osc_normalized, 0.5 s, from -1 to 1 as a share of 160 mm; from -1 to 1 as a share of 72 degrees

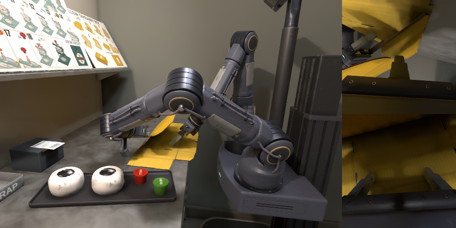R 375 -74 18, 63 -14 -77, -22 -98 0, 110. L 496 21 65, -34 -85 -41, 94 -29 -19, 0. Base. Camera 290 839 365, 12 -96 -24, -99 -13 3

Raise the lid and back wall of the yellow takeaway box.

[0.000, -0.001, 0.000, 0.000, 0.000, 0.000, -1.00, 0.359, 0.028, 0.004, 0.000, 0.000, 0.000, 0.98, 0.000, 0.000, 0.000]
